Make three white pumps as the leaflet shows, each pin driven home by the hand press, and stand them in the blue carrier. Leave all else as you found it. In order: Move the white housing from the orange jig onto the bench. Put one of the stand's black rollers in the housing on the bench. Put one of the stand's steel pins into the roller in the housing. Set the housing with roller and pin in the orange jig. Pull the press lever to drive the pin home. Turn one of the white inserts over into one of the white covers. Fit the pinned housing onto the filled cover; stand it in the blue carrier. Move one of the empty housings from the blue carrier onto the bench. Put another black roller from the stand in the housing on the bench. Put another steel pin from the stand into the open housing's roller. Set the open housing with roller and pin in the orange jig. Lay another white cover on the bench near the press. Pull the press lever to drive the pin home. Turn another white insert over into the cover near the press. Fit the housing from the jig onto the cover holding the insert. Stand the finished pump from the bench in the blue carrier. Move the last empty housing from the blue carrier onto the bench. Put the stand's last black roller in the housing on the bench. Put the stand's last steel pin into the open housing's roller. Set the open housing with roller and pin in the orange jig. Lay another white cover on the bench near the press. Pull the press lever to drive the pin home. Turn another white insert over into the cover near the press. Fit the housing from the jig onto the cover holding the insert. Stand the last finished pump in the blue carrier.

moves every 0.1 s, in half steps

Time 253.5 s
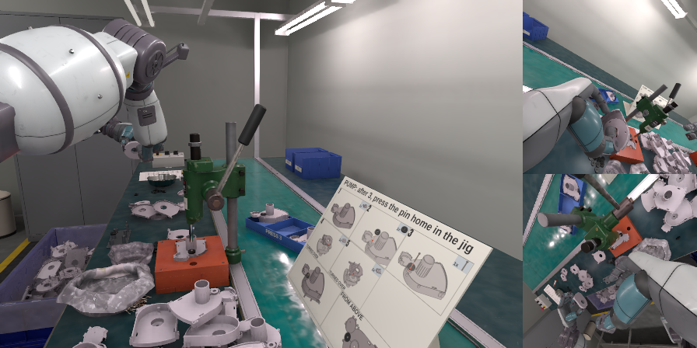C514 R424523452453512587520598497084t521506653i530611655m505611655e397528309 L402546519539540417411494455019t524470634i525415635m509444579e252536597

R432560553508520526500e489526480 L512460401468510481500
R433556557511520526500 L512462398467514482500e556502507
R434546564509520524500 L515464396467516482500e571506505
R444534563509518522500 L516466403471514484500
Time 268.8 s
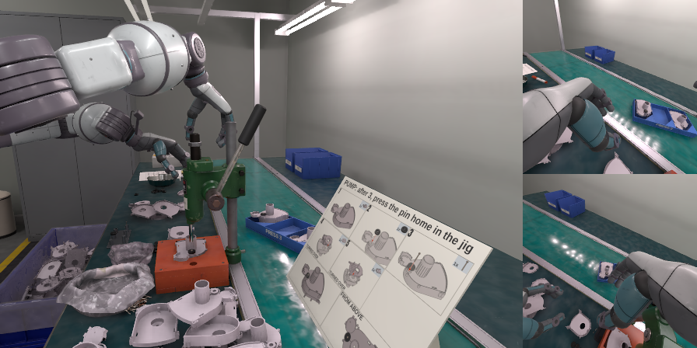C514 R456532501468593519589522540072t521511653i530604655m506604654e413500374 L428566527559578476462500407052t521478653i534406654m509406654e303532594

R558404465518498519500e499496499 L513528391
R561410457518500519500e497500494 L513528391
R564418448519500520500e500500500 L513530391
R564426440521500519500e502500496 L516530392
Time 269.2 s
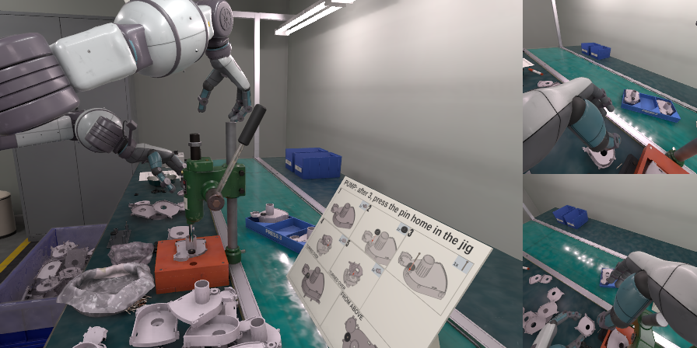C514 R466515495458586528586528543072t521511653i530604655m506604654e412499373 L430571509559578476462500407052t521478653i534406654m509406654e323534586

R566434430521502519500 L517532393
R566446421519502518500 L519534394e600514437
R566458413519504518500 L520538396e597516431
R564470407519504518500 L526542399e593520426
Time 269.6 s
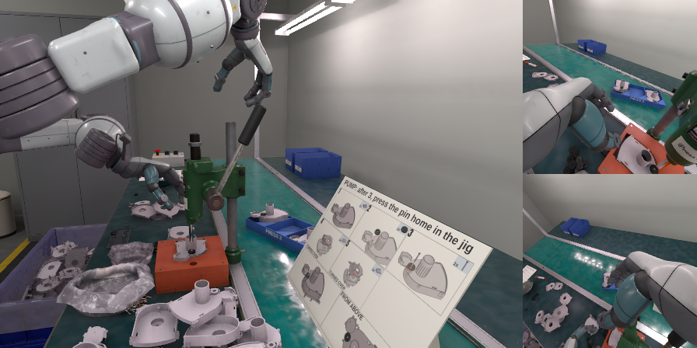C514 R480501479446574542582533547072t521511653i530604655m506604654e413501372 L434578485558578476462500407052t521478653i534406654m509406654e343537574

R564482402519504518500 L528548405499500501500e584528426
R560496400518502516500 L531548422e567528437
R557506397518502513500 L527542444e550524448
R554518397517504512500 L516526471
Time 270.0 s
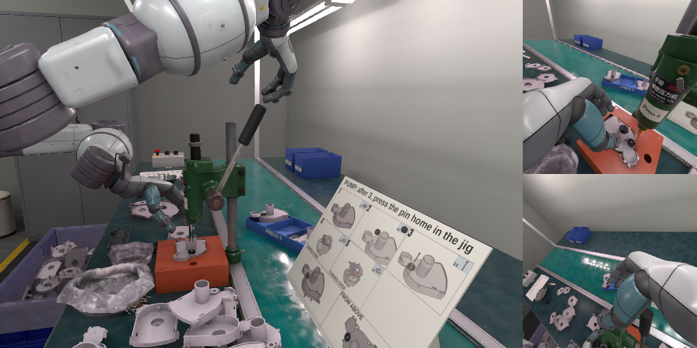C514 R492498459440561552579535550072t521511653i530604655m506604654e414504367 L440588469558578476463500407052t521478653i534406654m509406654e357542561

R548524397515504513500
R546534397515504513500
R540542402514504512500
R531548413515504510500e503538456
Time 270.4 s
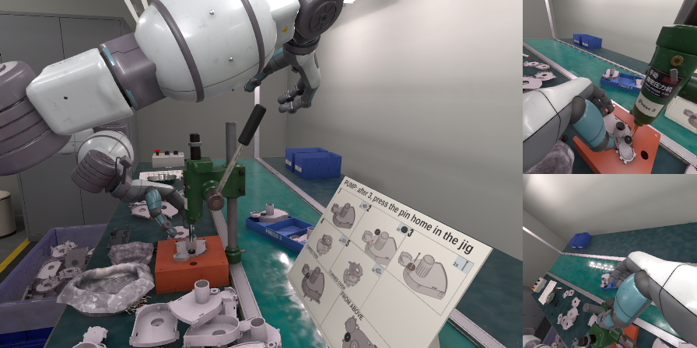C514 R501504439437550560578536552072t521511653i530604655m506604654e415511361 L440589468558578476462500407052t521478653i534406654m509406654e358543560

R519546430515504510500e504540452
R508530459510502507500e500528467
hold
hold
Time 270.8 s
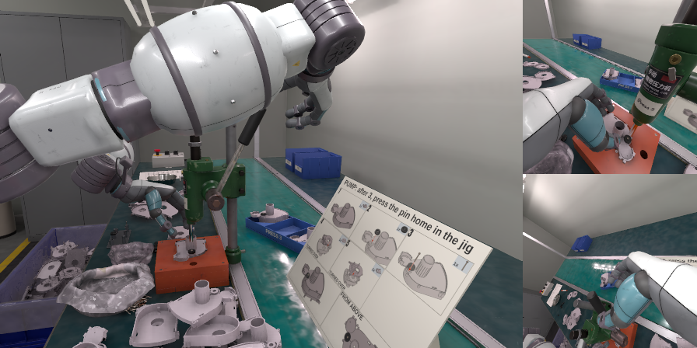C514 R504510429436542564577536553072t521511653i530604655m506604654e415517354 L441589467558578476462500407052t521478653i534406654m509406654e358543560

R498498504
R500500500500500500500
L507508496t500496500i500503500m500503500
L519522493t500495500i500505500m500505500
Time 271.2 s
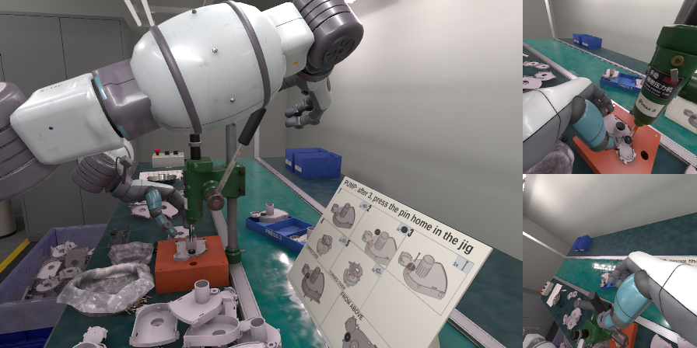C514 R504510429436542564577536553072t521511653i530604655m506604654e415517354 L441589467558578476462500407050t522478653i534407654m509406654e358543560

L524534494t500495500
L523534492i500501500m500501500
L520528492t500490498i500504499m500504499e510510488
L519524491t500499500i500501500m501500500
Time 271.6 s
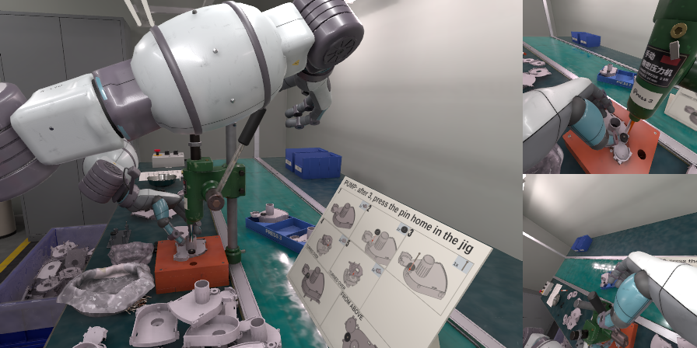C514 R504510429436542564577536553072t521511653i530604655m506604654e415517354 L445596466558578476462499407039t522471653i533411654m509411654e361546557

L514518495t500493499i500504500m500504500
L507510496t500504501i500499501m500499501
hold
L500500500t500505500i500498500
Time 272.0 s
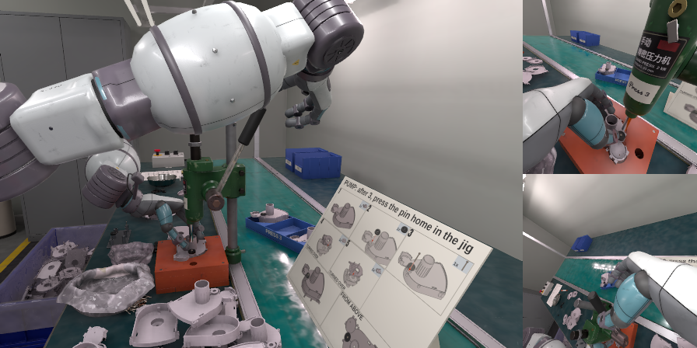C514 R504510429436542564577536553072t521511653i530604655m506604654e415517354 L447598465558578476462499407036t522469653i534413655m509413654e362547555

Lt500502500
Lt500498500i500503500m500502500
Lt500493500i500507500m500505500
Lt500490500i500509500m500509500
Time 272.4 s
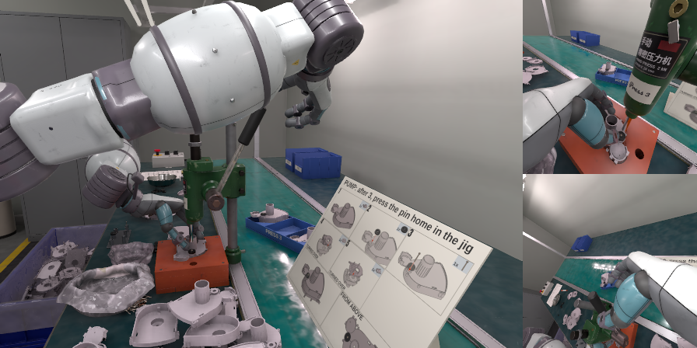C514 R504510429436542564577536553072t521511653i530604655m506604654e415517354 L447598465558578476462500407032t522468653i534417655m509415655e361547556

Lt500489500i500510500m500510500
Lt500502500i500505500m500505500
Li500504500m500505500
Lt501490497i499504498m500503498
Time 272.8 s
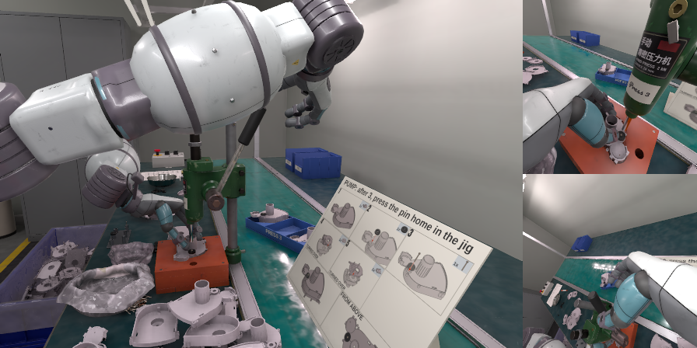C514 R504510429436542564577536553072t521511653i530604655m506604654e415517354 L447598465558578476462499407024t521468653i534424655m509424655e361547556

Lt501480495i499508497m500506497
Lt501479495m499506497
Lt502480495i499508498
Lt502478494i498510497m499508497
